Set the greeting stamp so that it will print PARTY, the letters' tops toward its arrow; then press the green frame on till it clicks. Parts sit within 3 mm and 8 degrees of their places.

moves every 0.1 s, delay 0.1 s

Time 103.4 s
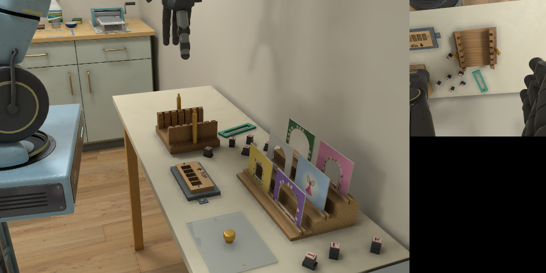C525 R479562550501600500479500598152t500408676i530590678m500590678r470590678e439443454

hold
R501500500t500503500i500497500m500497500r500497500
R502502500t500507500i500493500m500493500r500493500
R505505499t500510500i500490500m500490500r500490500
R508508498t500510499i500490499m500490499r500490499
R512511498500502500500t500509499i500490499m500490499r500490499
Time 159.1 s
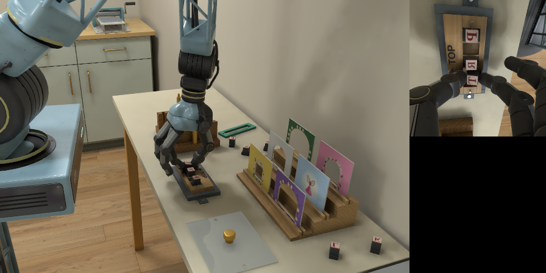C525 R485627488488599495407487466016t500471676i530550678m500511678r470551678e485462427

Rt500496498m500507501
Rt500497499m500505500
Rt500498501m500501500
Rt500500501m500498500
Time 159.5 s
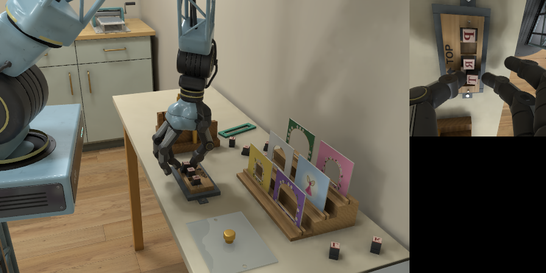C525 R484627487488599495407487466024t500469675i530550678m500517678r470551678e485462427

Rt500513501
Rm500498500
hold
Rt500507500
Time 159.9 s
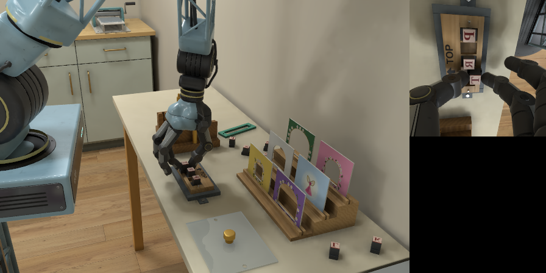C525 R484627487488599495407487466015t500477676i530550678m500516679r470551678e485462427

Rt500509499m500497498
Rt500510498m500494497
Rt500510497m500491496
Rm500487495
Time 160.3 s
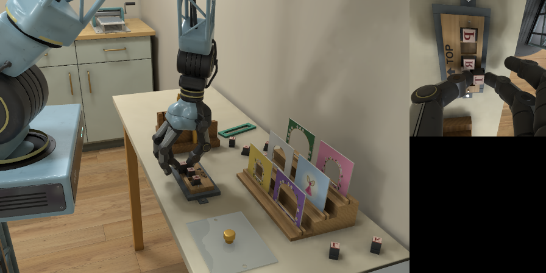C525 R484627487488599495407487466013t500482676i530550678m500519679r470551678e485462427

Rm500485495
Rt500506496
hold
hold
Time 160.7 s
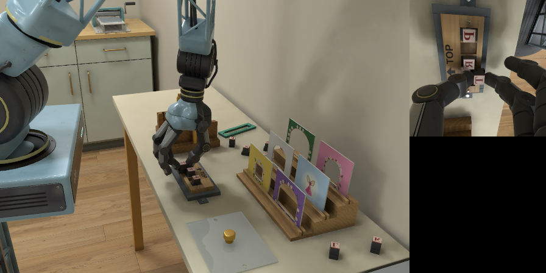C525 R484627487488599495407487466013t500482676i530550678m500518679r470551678e485462427

hold
R501498500
R503497500
R506498502
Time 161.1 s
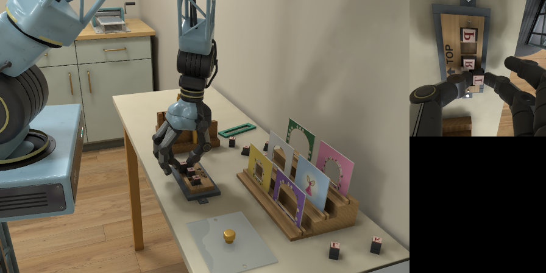C525 R484626487488599495407487466013t500481675i530550678m500517679r470551678e485462427

R509500503
R508500503
R505500502
R502502501
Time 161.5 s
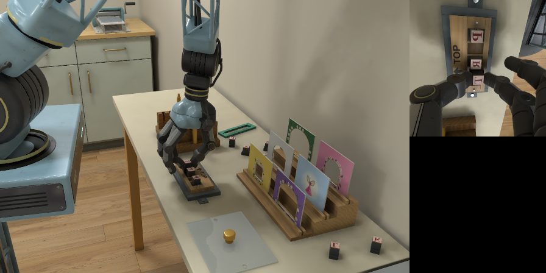C525 R488626488488599495407487466013t500481675i530550678m500517679r470551678e486463426

R500504500
R500505500
R499504499
R500503499
